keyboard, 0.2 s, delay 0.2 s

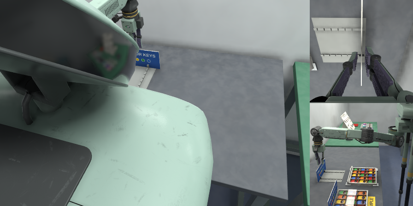R -140 613 879, 0 100 0, 31 0 95, 18. Base. Camera 736, -7 75 65, 100 9 0

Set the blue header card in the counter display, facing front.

> f7 x18
